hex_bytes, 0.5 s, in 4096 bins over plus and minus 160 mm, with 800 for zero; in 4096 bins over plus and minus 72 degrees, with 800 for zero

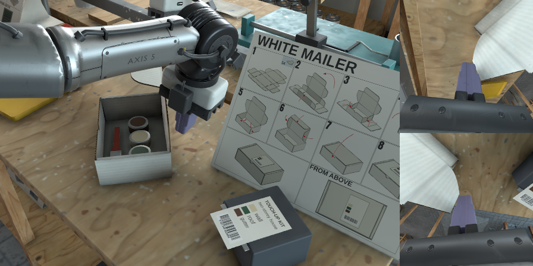R -26 414 556, -18 98 11, 83 21 -51, 0. L -79 416 901, -14 98 -15, -65 -21 -73, 0. Base. Camera 604, 0 62 79, 100 0 0

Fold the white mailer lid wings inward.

71B64E8607F98077FFFFB71B9E18648008047ECFFF800800800
